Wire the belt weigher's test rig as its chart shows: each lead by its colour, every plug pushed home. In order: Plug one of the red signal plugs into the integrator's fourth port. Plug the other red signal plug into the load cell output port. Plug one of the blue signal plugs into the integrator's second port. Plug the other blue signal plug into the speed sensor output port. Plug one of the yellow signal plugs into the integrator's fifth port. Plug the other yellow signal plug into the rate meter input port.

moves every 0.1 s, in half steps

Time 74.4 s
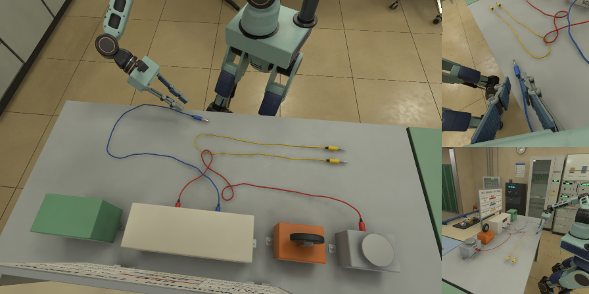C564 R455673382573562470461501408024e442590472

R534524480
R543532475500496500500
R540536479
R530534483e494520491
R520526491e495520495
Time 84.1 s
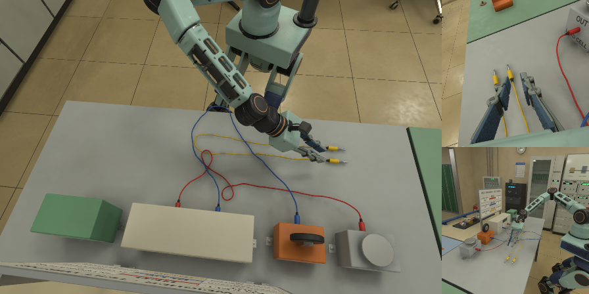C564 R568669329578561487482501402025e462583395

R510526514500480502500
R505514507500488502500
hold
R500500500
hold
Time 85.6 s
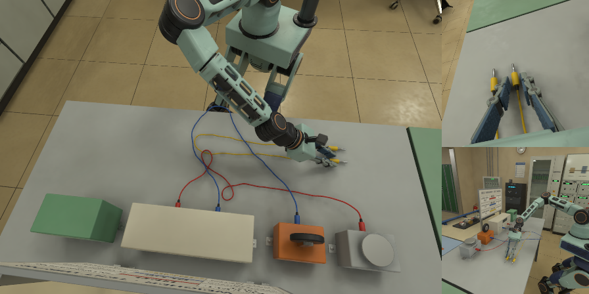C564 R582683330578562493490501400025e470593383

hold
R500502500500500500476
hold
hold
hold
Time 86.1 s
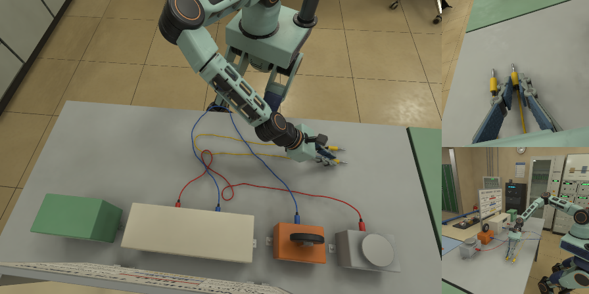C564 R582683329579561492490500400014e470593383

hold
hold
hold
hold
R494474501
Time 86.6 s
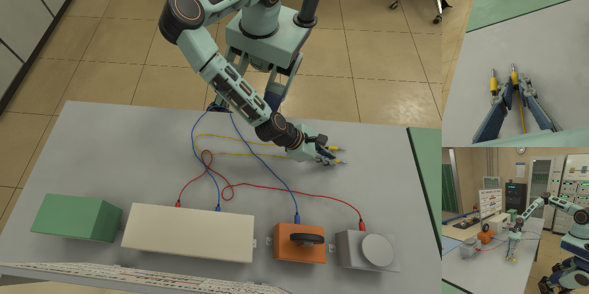C564 R582683330578562493490500400013e470593383

R484446501500504500500
R462430497500514500500e476444544
R440432493500522500500e462444562
R418442491500528498500e456450575
R406454491500532498500e455456581
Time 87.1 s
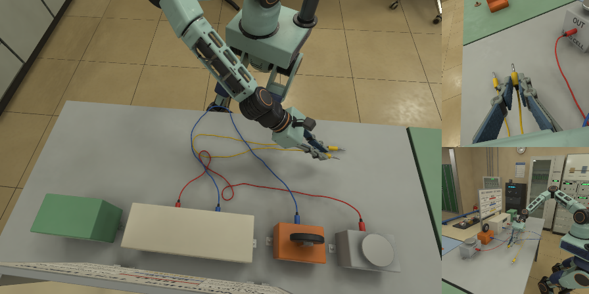C564 R566666328575562478471500404013e463578396

R398470490500534500500e459466582
R394482489500534500500
R394490489500534498500
R394494489500534500500
R390498490500536500500
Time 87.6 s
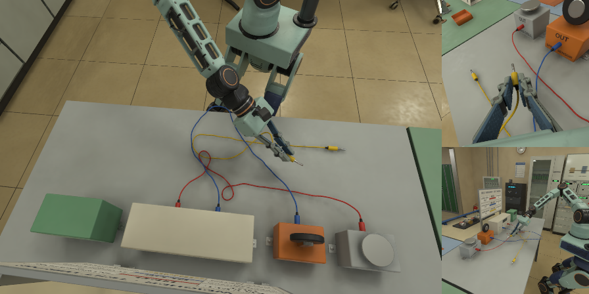C564 R537662325564561454442500419013e453572418

R390500490502536500500
R392502490500534500500
R392502490500534500500
R392500490500536500500
R392500490500536502500
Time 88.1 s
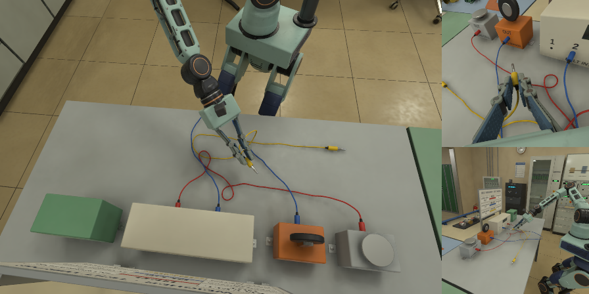C564 R507662323546561436418501442013e449569434

R392500490500536502500
R390500490500536500500
R390502490500536500500
R392502490500536500500
R393504487500536500500
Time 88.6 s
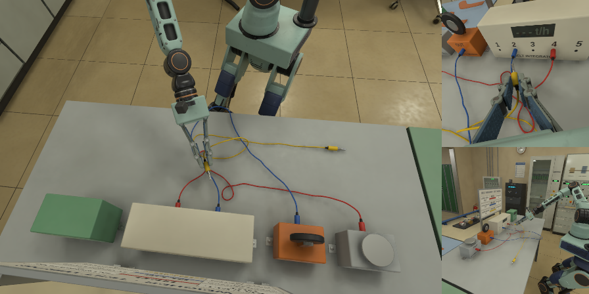C564 R478662320522561424404501473013e449568443

R395508485500534500500
R398514479500534502500
R405520473500534502500e504500468
R419532463502530500500e501510451
R433540457502526500500e498522445
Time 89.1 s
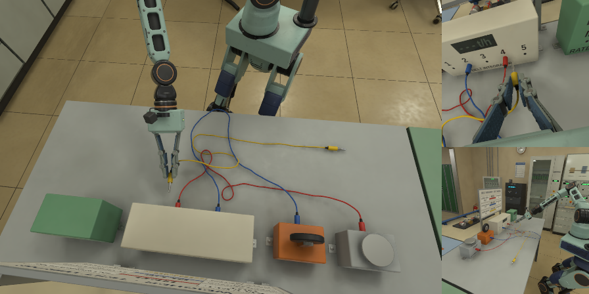C564 R452668312499562421400501502013e448569438

R452542461500520502500e498526447
R474534467500514502500e498524457
R489520480e499514473
hold
hold
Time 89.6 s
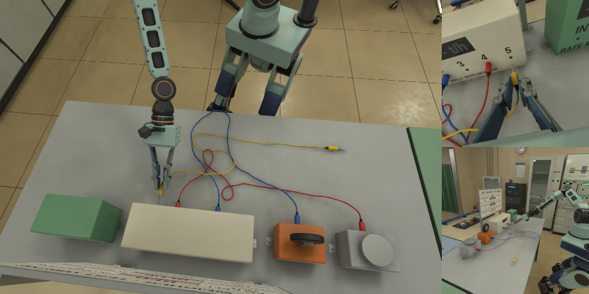C564 R447674307492561422401501510013e448574429

hold
R500500488
R500498478
R500498476
R498498479
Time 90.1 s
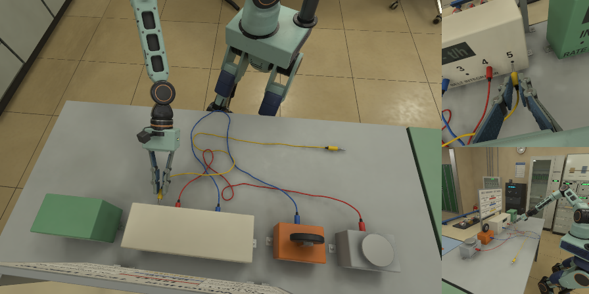C564 R447673302492562422400501510013e449575426

R499500484
R499500484
R498498477
R499498469
R498496465
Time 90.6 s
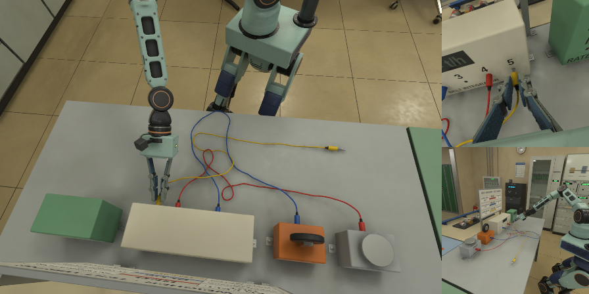C564 R446673297492562422401501510013e450575421

R499496461498500502500
R498496465
R501496474
R501496482
hold
hold
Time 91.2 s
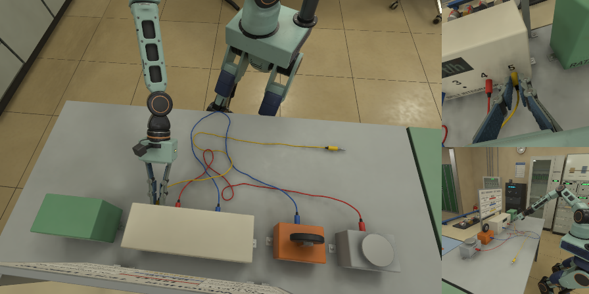C564 R446673294492562422401500511014e452575416

R501498492
R502500500
R504500503
hold
hold
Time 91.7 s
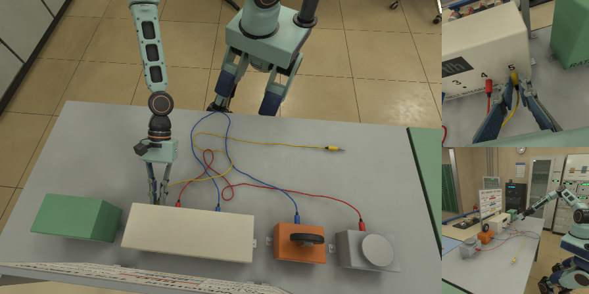C564 R446674294491561421401500511014e451576418

R504500501500498498511
hold
hold
R498500502
R500488512
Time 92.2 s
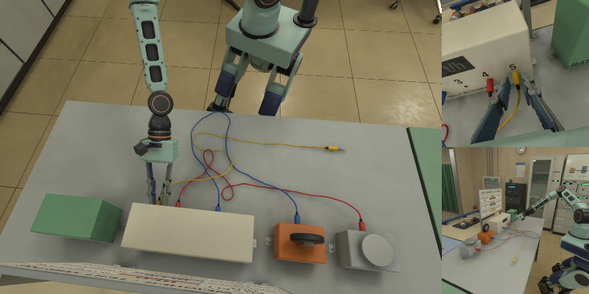C564 R446674294493561421400501510025e451576418

R506470532500498500500
R519456552500494500500
R537456566500486500500
R557464567500476500500
R578474563500468500500
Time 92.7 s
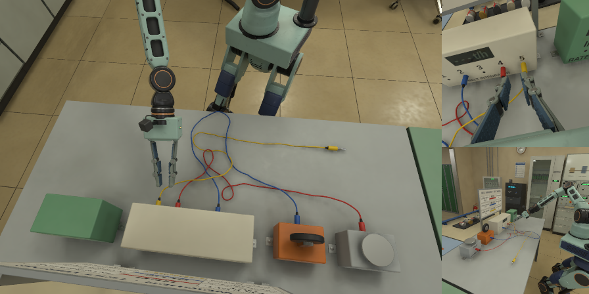C564 R454664308500561421400500500025e450567433

R594484554500464500500
R602492543500462500500
R606498534500460498500
R608502530500460498500
R607502528500460500500
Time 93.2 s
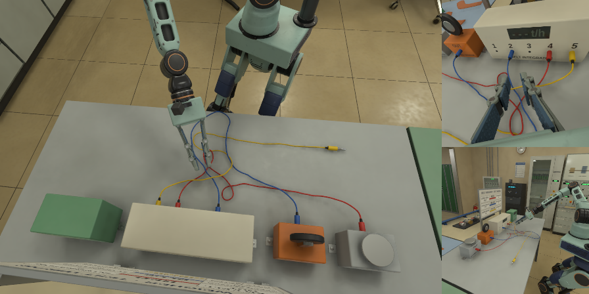C564 R481662320527561426406500466025e449568442

R607502528500460500500
R605502525500462498500
R605504525500462498500e493518480
R603504527500462500500e494518475
R607502528500460500500
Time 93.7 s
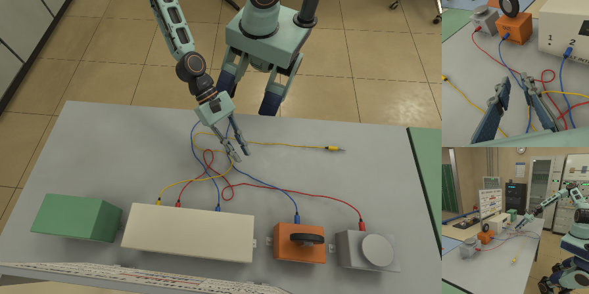C564 R510662327551562440424500435025e448571438

R605502527500462498500
R603504527500462498500
R603504527500462500500
R605506527500462500500
R605510527502462500500
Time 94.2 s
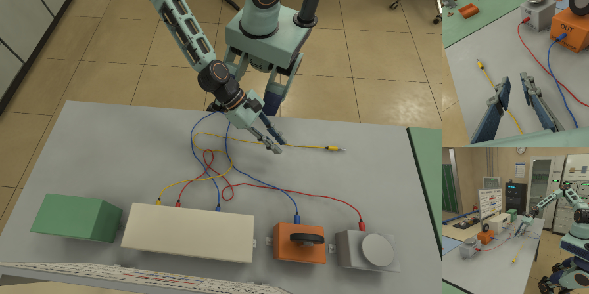C564 R538663335569561462452500412025e450574424

R605514527502462500500
R603522527500464500500e524528423
R599528528500464500500e527536421
R585530524500468500500
R564526516500478500500
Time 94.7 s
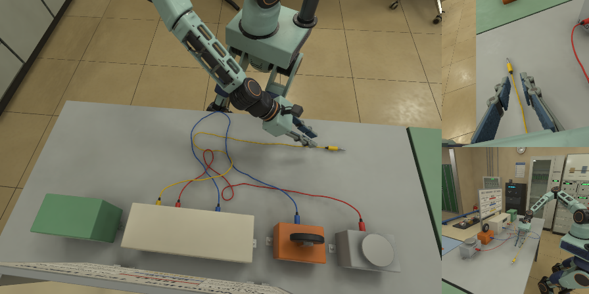C564 R566670342578562488484501401025e457580403

R539518511500488500500
R515508507
hold
hold
hold
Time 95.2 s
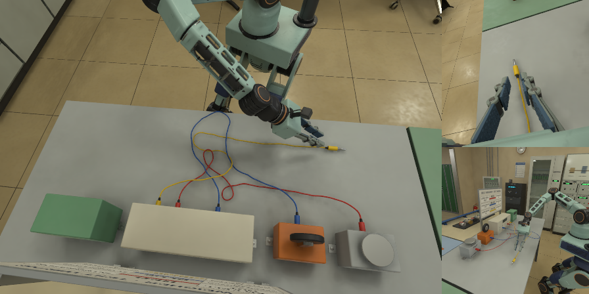C564 R570672344578562492489501401025e460582398

R521512496
R542526493
R550534491
R544536492500500500500
R533534496
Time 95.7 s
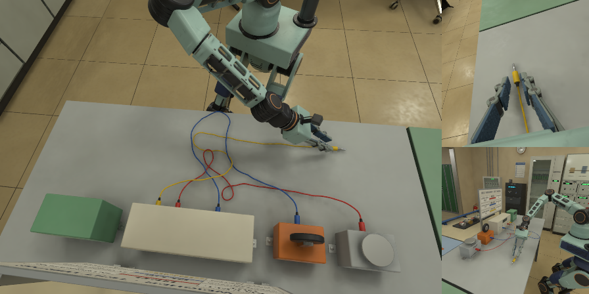C564 R580679342578562492490501401025e466587389

R523528498
R511516498
R504508499
hold
hold
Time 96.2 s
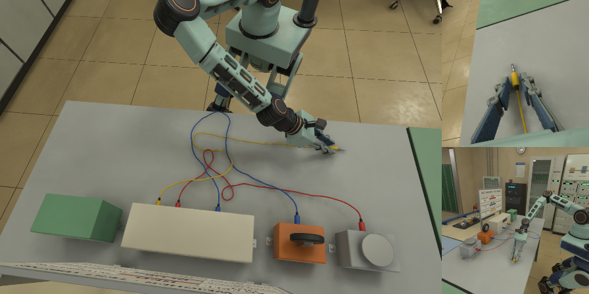C564 R583683342578562492489500401025e468590386

R500502500500500500476
hold
hold
hold
hold
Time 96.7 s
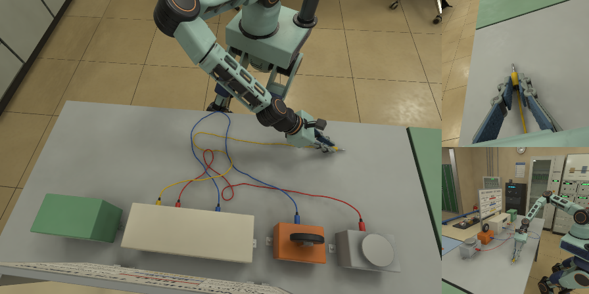C564 R583683341578562492489500401014e468590386

hold
hold
hold
R494474501
R484448499500504500500
R460436495500510500500
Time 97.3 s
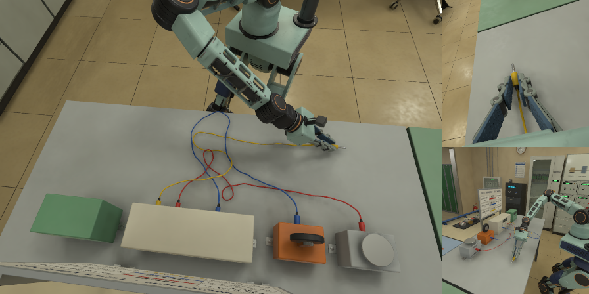C564 R582678342578562491488500401014e467585389

R436438492500516500500
R417446489500522498500
R408456489500524498500e452474585
R401468488500524498500e454482587
R397476487500526500500e462484585
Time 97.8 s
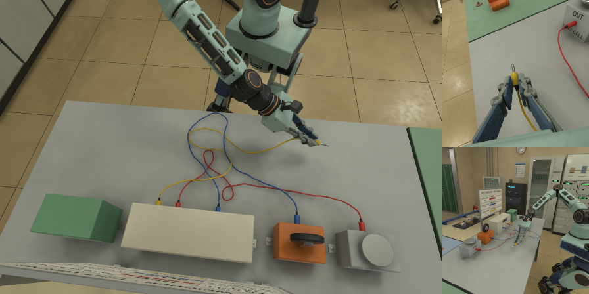C564 R559664339575562475468500405014e456574410

R397484487500526500500
R399490488500526500500
R397496487500524500500
R395500487500526500500
R395500487500526500500
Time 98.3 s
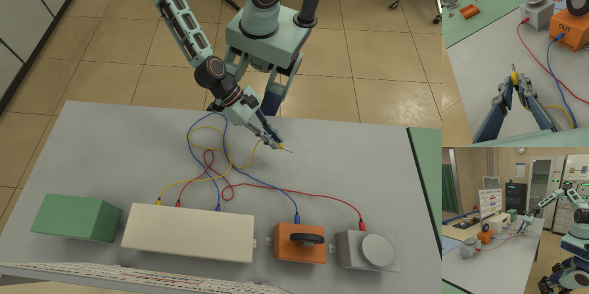C564 R531662336567561458446500416014e448572431

R395500487500526500500
R395500487500526500500
R395502487500526500500e491504549
R397502487502524500500e492506545
R395500487502526500500e497504538
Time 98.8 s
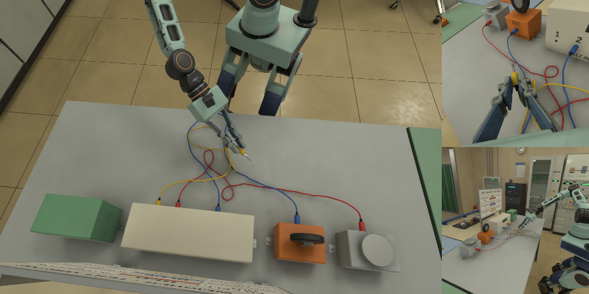C564 R501662332555562443427501431014e446573445

R397500487500526502500e500500533
R396500489500526502500
R392500488500526500500
R394500489500526500500
R395502487500526502500
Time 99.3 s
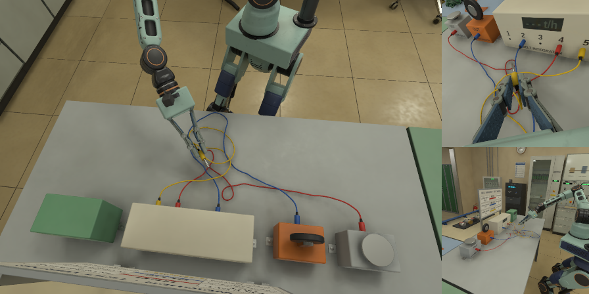C564 R473662329540562432413501451014e445574453

R395500487500526502500
R396500489500526500500
R396500489500526500500
R394502489500528502500
R395502487500528502500
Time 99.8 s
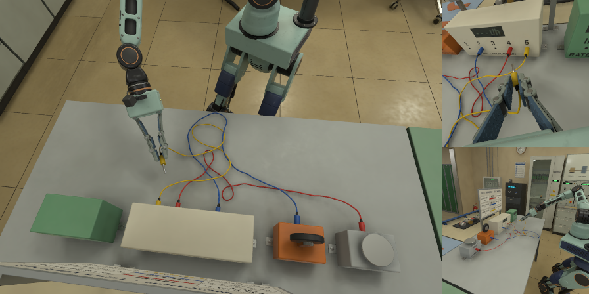C564 R444662326522562424404501473014e445575453

R397504485500526500500e494512489
R398508481500526500500e491518482
R403516476500526502500
R410522471500526502500
R423532464500524500500
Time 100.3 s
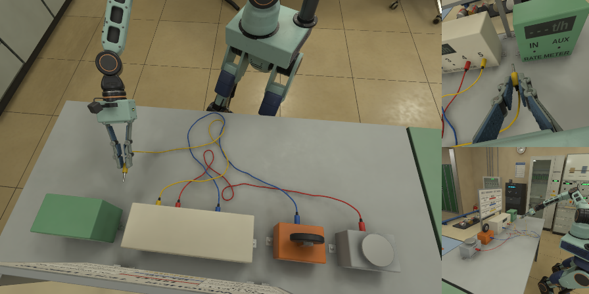C564 R417665320503562421400501496014e443580447

R437538458500522502500
R459538460500518502500
R476534467500512502500
R489520482
R499506494500502500500
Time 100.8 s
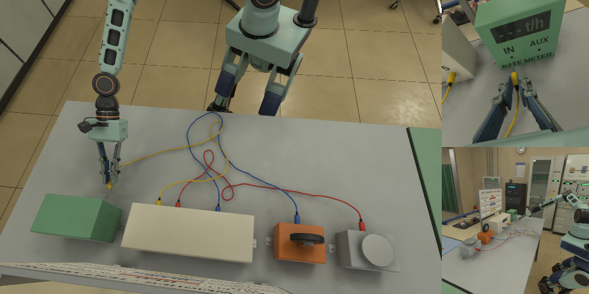C564 R406674311493562422400501509014e442587436

hold
hold
R498500487
R498500477
R498502477
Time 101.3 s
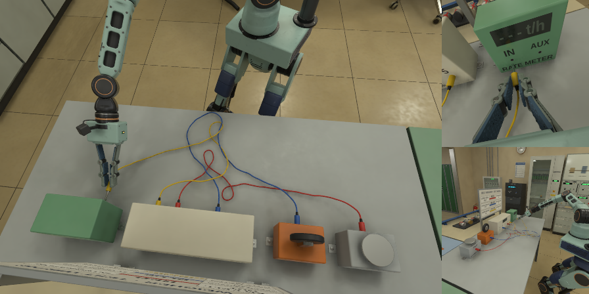C564 R406674308493562422400501510014e442587433

R497500481
R497500483
R499500482
R498498475
R499498469
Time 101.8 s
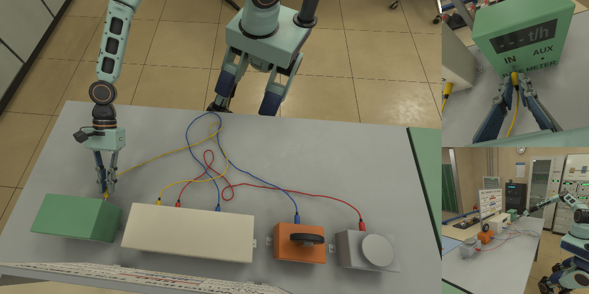C564 R405674303492562422401501510014e443588428

R498498465
R499498461
R501496464
R501498474
hold
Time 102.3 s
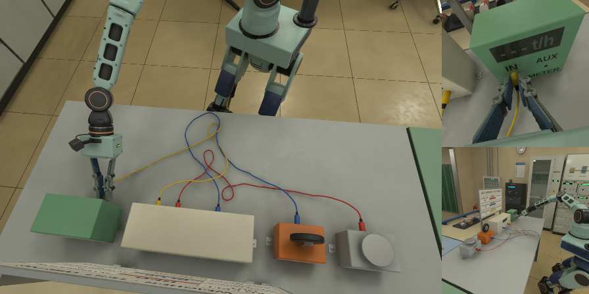C564 R404673298493563423400501510014e445589421

hold
R501500492
R500500500
R502500502
R502500500
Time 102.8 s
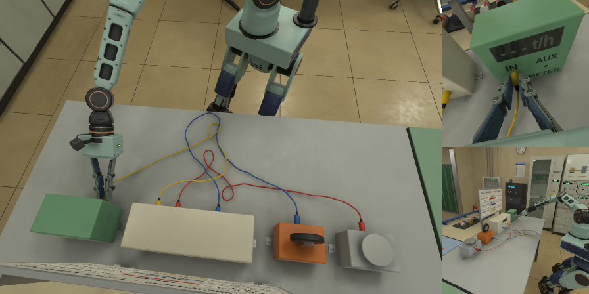C564 R404674298492562422401501510014e444589423

hold
hold
hold
R502500500500500500511
hold
hold
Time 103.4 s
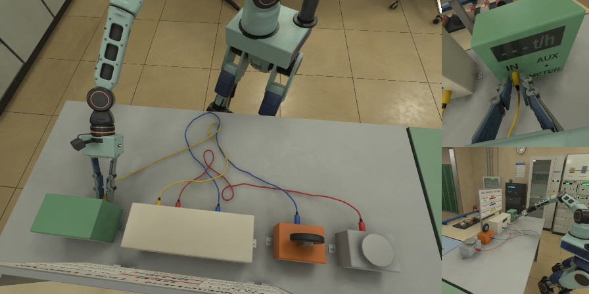C564 R405674298492562422401501510024e444589423

hold
R499498504
R503480519
R510458536500500500519
R528444548498500500500
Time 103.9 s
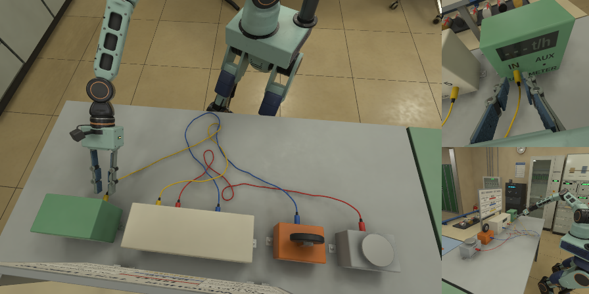C564 R406668304492561421401500510036e444584427

R550440552498500500537
R564440550498500500500
R568440549498498500535
R573440548498498500500
R573440548496500499540
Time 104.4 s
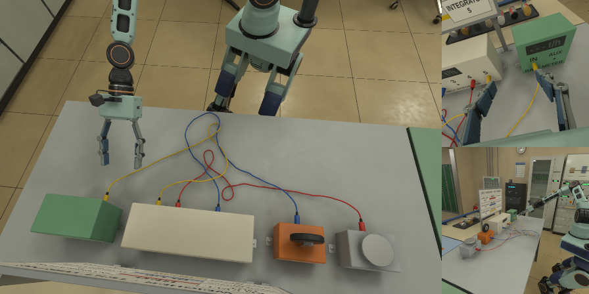C564 R425651318491559420401500511092e450565444

R573440546496498499500
R567442545498498500526
R556454537498498500500
R540468526
R518484511
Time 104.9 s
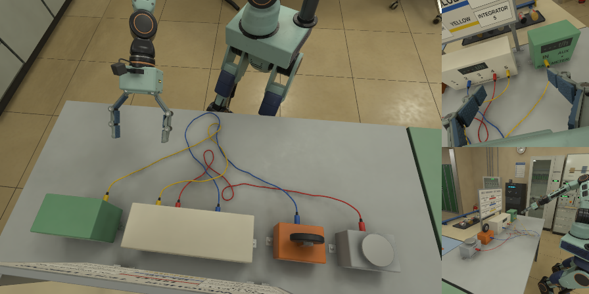C564 R439639328491558419401500511125e459553457

R506494501
hold
hold
R500500500
hold
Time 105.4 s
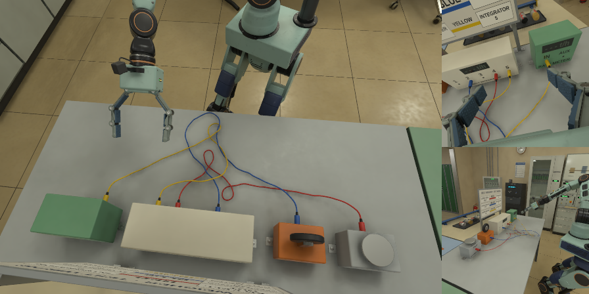C564 R439639327492558419401500510125e460552458

hold
hold
hold
hold
hold
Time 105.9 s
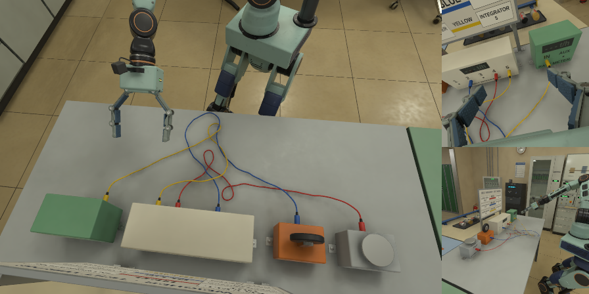C564 R439639327492558419400500510125e460552458

done
